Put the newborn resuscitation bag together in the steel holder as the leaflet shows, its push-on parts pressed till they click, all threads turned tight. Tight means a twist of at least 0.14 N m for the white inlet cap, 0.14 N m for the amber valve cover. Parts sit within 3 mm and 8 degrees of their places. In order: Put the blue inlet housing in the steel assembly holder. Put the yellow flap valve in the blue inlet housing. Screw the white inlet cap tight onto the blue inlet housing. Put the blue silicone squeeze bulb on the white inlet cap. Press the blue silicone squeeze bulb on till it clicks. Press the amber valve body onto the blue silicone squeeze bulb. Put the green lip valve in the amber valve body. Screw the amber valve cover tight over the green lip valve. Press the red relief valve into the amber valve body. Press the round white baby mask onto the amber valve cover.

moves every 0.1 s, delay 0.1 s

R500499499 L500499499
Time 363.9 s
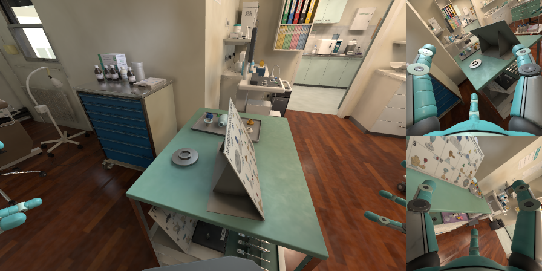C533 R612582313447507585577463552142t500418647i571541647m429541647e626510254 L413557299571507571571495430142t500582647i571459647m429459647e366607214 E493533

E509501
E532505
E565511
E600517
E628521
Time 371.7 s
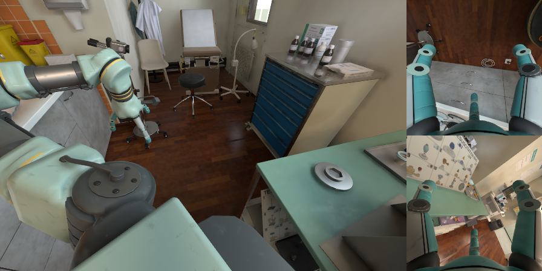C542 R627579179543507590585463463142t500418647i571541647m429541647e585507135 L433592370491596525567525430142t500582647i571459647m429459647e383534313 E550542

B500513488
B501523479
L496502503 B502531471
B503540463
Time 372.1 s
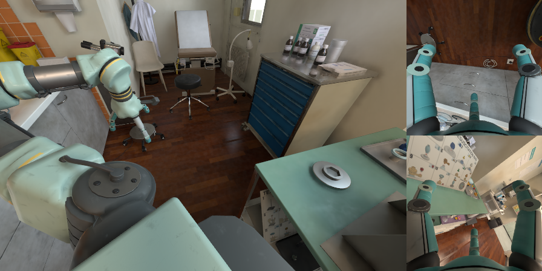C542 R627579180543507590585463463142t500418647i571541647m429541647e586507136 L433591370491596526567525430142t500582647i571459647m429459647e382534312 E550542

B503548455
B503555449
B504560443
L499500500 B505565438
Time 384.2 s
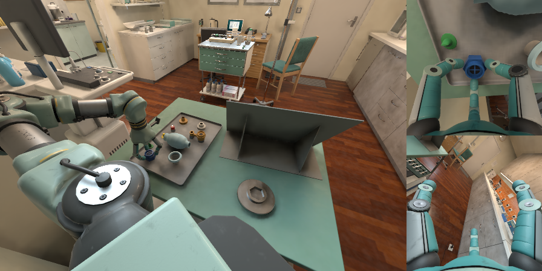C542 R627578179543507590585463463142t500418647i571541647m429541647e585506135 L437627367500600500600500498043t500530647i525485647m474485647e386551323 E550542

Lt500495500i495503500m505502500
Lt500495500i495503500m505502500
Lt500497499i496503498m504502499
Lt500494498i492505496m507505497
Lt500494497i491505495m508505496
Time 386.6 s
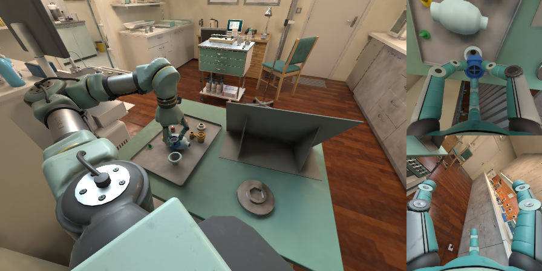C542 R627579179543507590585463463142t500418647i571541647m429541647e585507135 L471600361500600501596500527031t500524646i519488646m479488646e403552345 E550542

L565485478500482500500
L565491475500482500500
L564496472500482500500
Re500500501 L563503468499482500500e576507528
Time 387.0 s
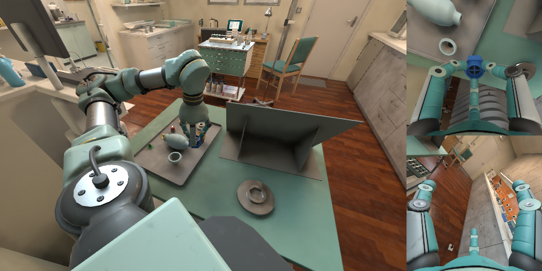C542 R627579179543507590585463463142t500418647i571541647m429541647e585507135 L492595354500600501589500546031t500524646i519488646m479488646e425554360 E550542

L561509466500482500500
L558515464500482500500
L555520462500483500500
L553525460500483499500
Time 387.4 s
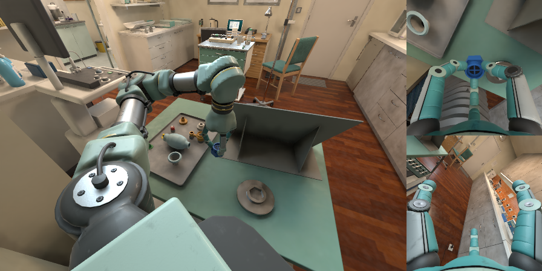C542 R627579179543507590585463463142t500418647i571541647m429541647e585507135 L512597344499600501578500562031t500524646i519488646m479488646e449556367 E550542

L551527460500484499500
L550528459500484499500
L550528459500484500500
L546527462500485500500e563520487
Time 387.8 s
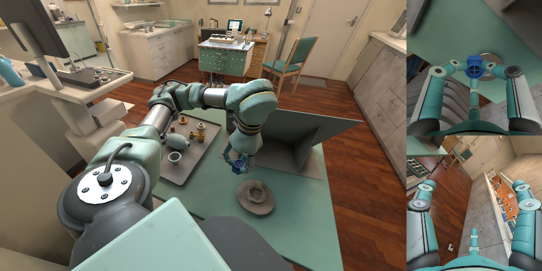C542 R627579179543507590585463463142t500418647i571541647m429541647e585507135 L528605331499600501566500575031t500524646i519488646m479488646e472564368 E550542

L539523468500487500500e552517486
L528516477500490499500
L515508487
hold
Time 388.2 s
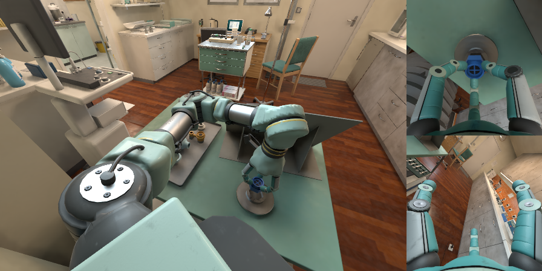C542 R627579179543507590585463463142t500418647i571541647m429541647e584507135 L542613320498600500554501584031t500524646i519488646m479488646e490570364 E550542

L500500499
hold
hold
hold
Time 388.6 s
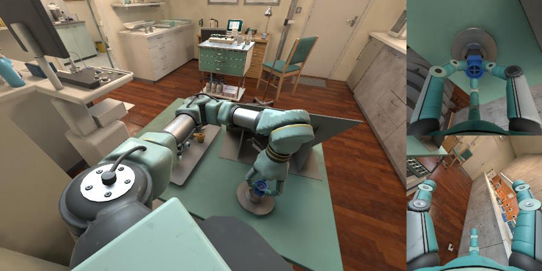C542 R627579179543507590585463463142t500418647i571541647m429541647e584507135 L544614319499600500552500586031t500524646i519488646m479488646e492571363 E550542

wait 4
L498499500
L498499501
hold
hold
hold
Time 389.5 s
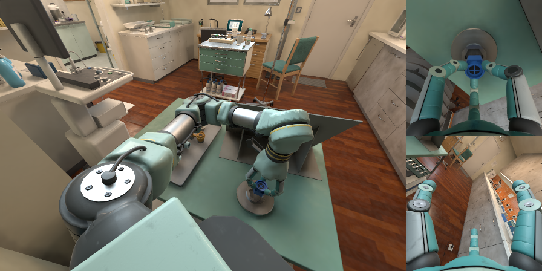C542 R627579179543507590585463463142t500418647i571541647m429541647e584507135 L543614319499600500552500586031t500524646i519488646m479488646e492571363 E550542

L497507501
L496514503499500500500
L495519503
L496517503499500501500
L497515502
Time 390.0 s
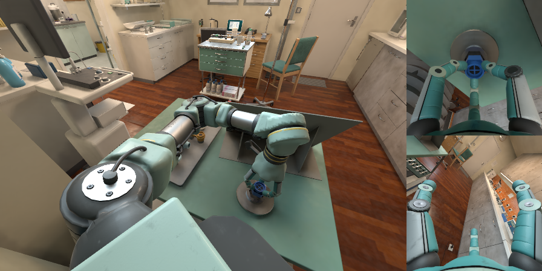C542 R627579179543507590585463463142t500418647i571541647m429541647e584507135 L543618320499600500552501586031t500524646i519488646m479488646e490574363 E550542

L498512501
L498511500
L498510500
L498509500i482512490m521514488
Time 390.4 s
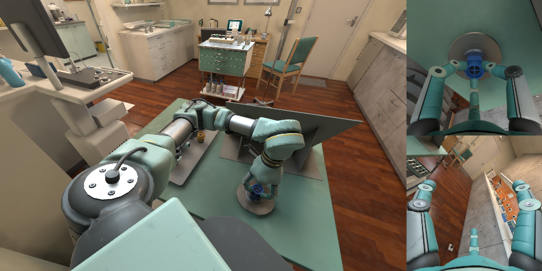C542 R627579179543507590585463463142t500418647i571541647m429541647e584507135 L542622320498600499552502586031t500523646i519488646m479488646e489576363 E550542

hold
hold
hold
hold
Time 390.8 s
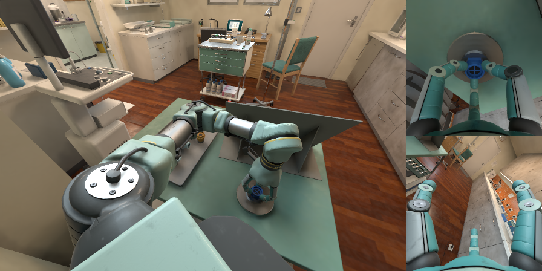C542 R627579179543507590585463463142t500418647i571541647m429541647e584507135 L542625320498600499552502585031t500523646i519488646m478488646e488578362 E550542

Lt500491497i490506496m511507495
Lt500499500i499500500m501500500
Lt500501500i501499500m499499500
Lt500503500i502499500m498499500
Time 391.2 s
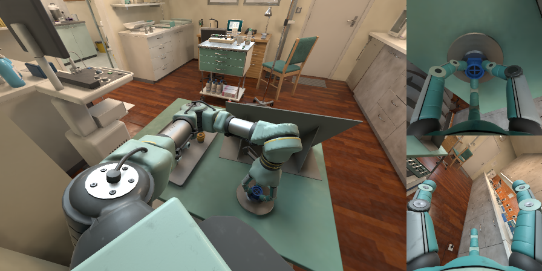C542 R627579179543507590585463463142t500418647i571541647m429541647e584507135 L542625320498600499552502586033t500524647i520488647m477487647e488578362 E550542

Lt500504499i503499499m497499499
Lt500507500i507497500m495497500
Lm495497500
Lm497498500
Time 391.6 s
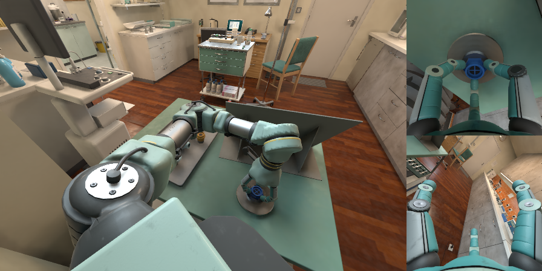C542 R627579179543507590585463463142t500418647i571541647m429541647e584507135 L542625320498600499552502586043t500530647i524486646m473485647e488578362 E550542

Lm499499500
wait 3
L495486504500499499500t500491500i493504500m507504500
L490473509501497499500t500488500i490506500m510506500
L478464521503492499500m510506500
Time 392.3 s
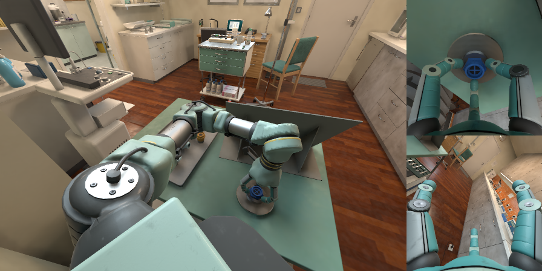C542 R627579179543507590585463463142t500418647i571541647m429541647e584507135 L542624320498600499552502586046t500531647i527484647m472484647e488578363 E550542

L467464532504487499500t500495498i494504498m507504498
L458467540505483499500t500490496i487508494m513507494
L455469544505482498500t500499500i499501500m502501500
L454470544506481498500t500497500i496502499m504502499
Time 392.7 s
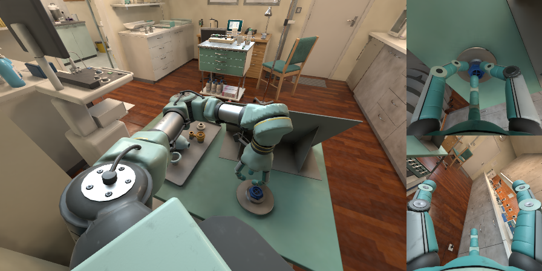C542 R627579179543507590585463463142t500418647i571541647m429541647e584507135 L534614329499600503542498591021t500519645i516491645m484491645e478570367 E550542

L454470545506481498500t500494497i492504496m508505496
L453471544506481498500t500503501i503498502m497498502
L452473545506481497500t500504502
L450477545505481497500
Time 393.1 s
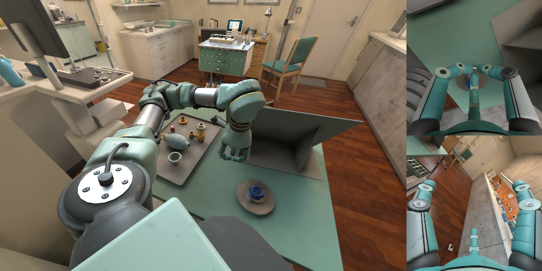C542 R627579179543507590585463463142t500418647i571541647m429541647e585507135 L520604343501600509522491597008t500514644i509495643m490495643e459562368 E550542

L449481545505480497500
L447486544505480497500
L446491544505479497500
L445496543505479497500
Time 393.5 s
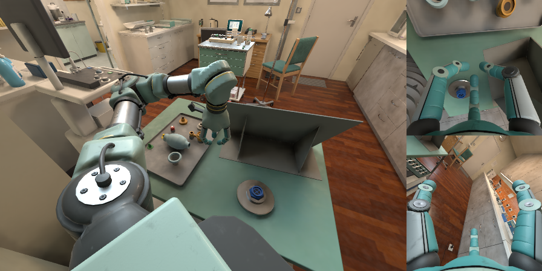C542 R627579179543507590585463463142t500418647i571541647m429541647e585507135 L505598358502599514500486599023t500520647i516490647m483490647e438557365 E550542

L444501542505479497500
L443507540505479497500
L443512539504479497500
L443517537504479497500
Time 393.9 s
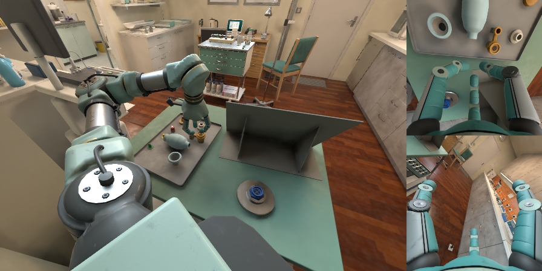C542 R627579179543507590585463463142t500418647i571541647m429541647e585507135 L488598372501598520477481595023t500520647i517490647m483490647e419555357 E550542

L443521535504480498500
L444524533504480498500
L444527533504480498500
L445528532503480497500
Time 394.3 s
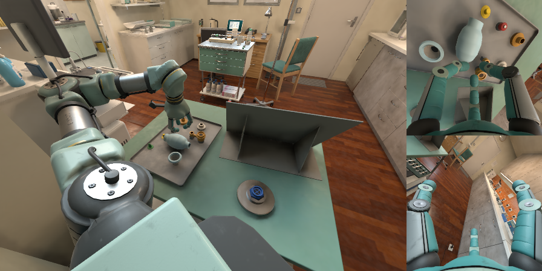C542 R627579179543507590585463463142t500418647i571541647m429541647e585507135 L470604384499597523455479587023t500520647i517490647m483490647e405551347 E550542

L446528531503481497500e479498479
L452524527503483497500
L461519522503486498500
L475512513
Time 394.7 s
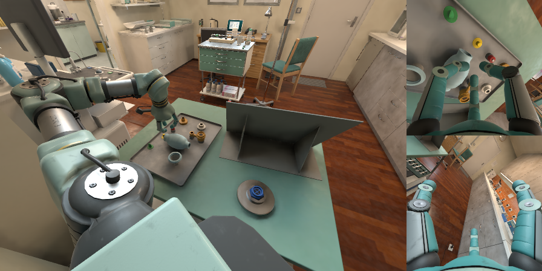C542 R627579179543507590585463463142t500418647i571541647m429541647e585507135 L454613395497597526437478575023t500520647i517490647m483490647e398549340 E550542

hold
hold
hold
hold
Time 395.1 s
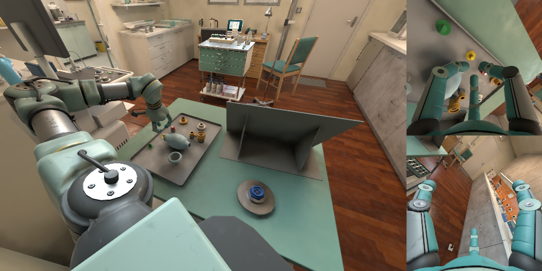C542 R627579179543507590585463463142t500418647i571541647m429541647e585507135 L447617398496596527432478569023t500520647i517490647m483490647e396549338 E550542

hold
hold
L501499499
hold
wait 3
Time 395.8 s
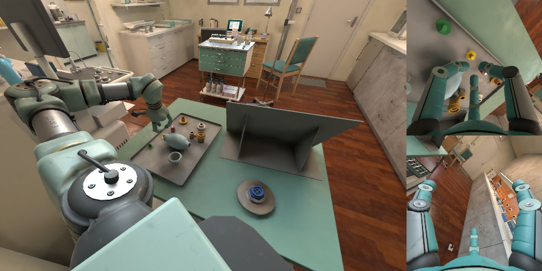C542 R627579179543507590585463463142t500418647i571541647m429541647e585507135 L448617398496596527432477570023t500520647i517490647m483490647e396549338 E550542

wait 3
L499508503492500498500
L498518507484500497500
L497527510478499496500
L497530510478500496500
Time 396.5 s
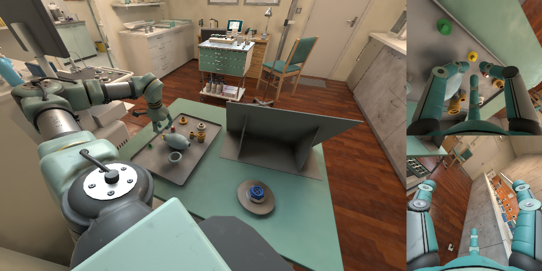C542 R627579179543507590585463463142t500418647i571541647m429541647e585507135 L448620399497598518431485571023t500520647i517490647m483490647e398550340 E550542

L497528507484500497500
L498524503
L499516500
hold
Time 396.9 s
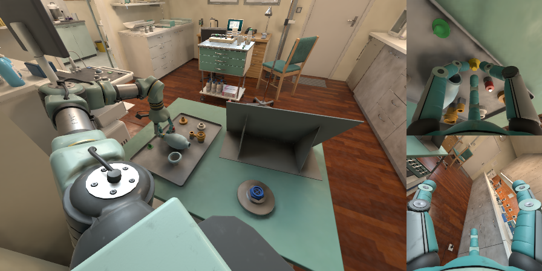C542 R627579179543507590585463463142t500418647i571541647m429541647e585507135 L447629401500600500431500573023t500520647i517490647m483490647e405553346 E550542

hold
Lt500495500i496502500m504502500
Li496503500m505503500
Lt500494500i495503500
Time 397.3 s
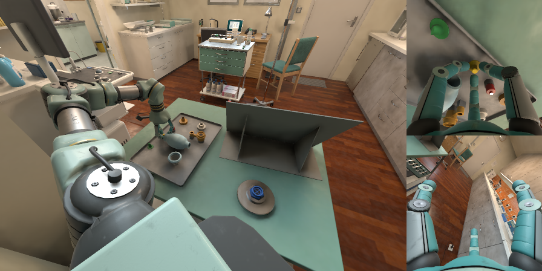C542 R627579179543507590585463463142t500418647i571541647m429541647e585507135 L447631401500600500431500572020t500518647i515491647m484491647e405553347 E550542

Lt500494500i495503500m505503500
Lt500495500i495503500m505503500
Lt500494500i495503500m505503500
Lt500497498i496502498m504502498
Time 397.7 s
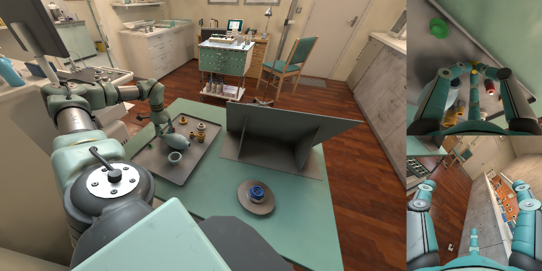C542 R627579179543507590585463463142t500418647i571541647m429541647e585507135 L447630401500600500431500573009t500512647i511494648m489493648e405553347 E550542

Lt500493496i491505494m509505494
Lt500490493i486508490m514508490
Lt500489494
hold
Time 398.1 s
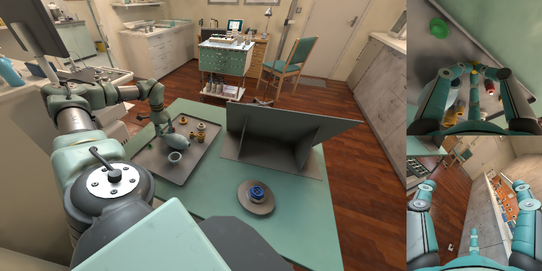C542 R627579179543507590585463463142t500418647i571541647m429541647e585507135 L447631401500600500431500573007t500511646i510494646m490494646e405553347 E550542

hold
L499484499
L501469498
L511456494501500499500
L523452488503500499500
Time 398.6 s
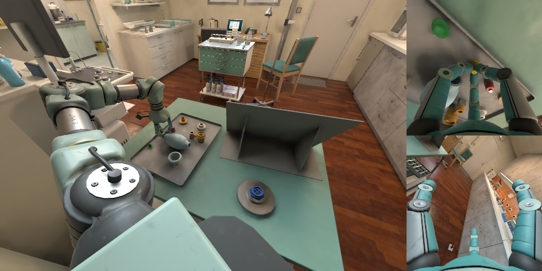C542 R627579179543507590585463463142t500418647i571541647m429541647e585507135 L447627401500600501431500573006t500511646i510495646m490494646e405553346 E550542

L537455481505500498500
L546460476506500498500
L553464473507500497500
L555466471507500497500
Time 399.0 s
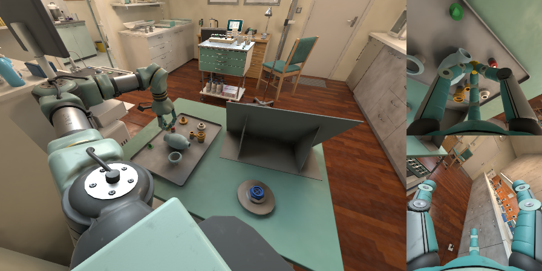C542 R627579179543507590585463463142t500418647i571541647m429541647e585507135 L457613396502600505431498572006t500511646i510495646m490494646e404551346 E550542

L556466471507500497500
L555467471507500497500
L556469470506500497500
L556472468505500497500
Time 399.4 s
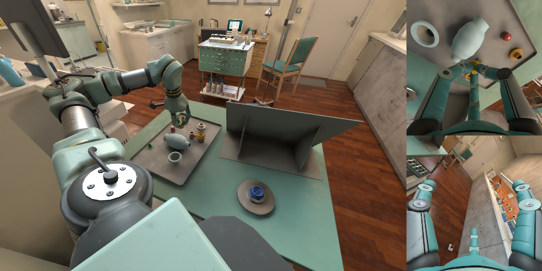C542 R627579179543507590585463463142t500418647i571541647m429541647e585507135 L474603388505599513431494572006t500511646i510495646m490494646e409552350 E550542

L556476465504500498500
Re500501500 L556480462504500498500e547504527
L555486459e552502527
L554491456
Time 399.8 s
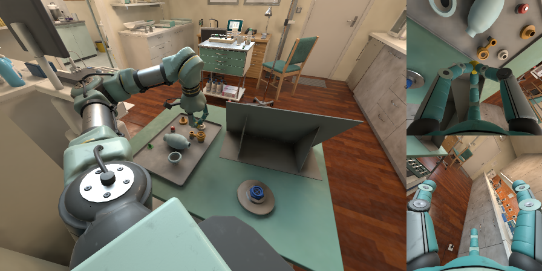C542 R627579179543507590585463463142t500418647i571541647m429541647e585507135 L492595377507598518431492572006t500511646i510495646m490494646e421555358 E550542

L552497454499500500500
L551503452498500501500
L548509450496500501500
L546514449495500502500
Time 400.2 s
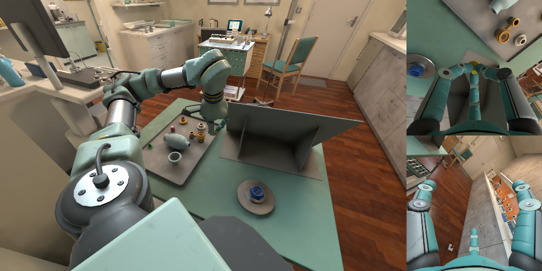C542 R627579179543507590585463463142t500418647i571541647m429541647e585507135 L509593363507598519431491572006t500511646i510495646m490494646e439555365 E550542

L543519449494500502500e565512509
L541522448493500503500e566512505
L539525448493500503500e564515501
L538525448493500503500
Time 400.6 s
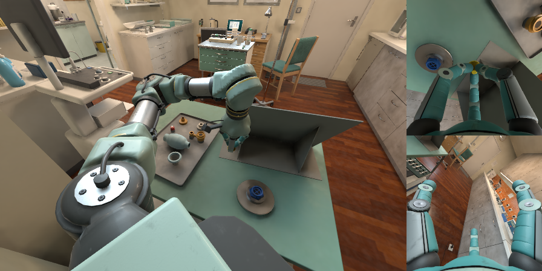C542 R627579179543507590585463463142t500418647i571541647m429541647e585507135 L523599346505599514431493572006t500511646i510495646m490494646e460559369 E550542

L538526449492500503500
L537525450492500503500
L533523456493500502500e551521488
L526518464495500502500e541513489
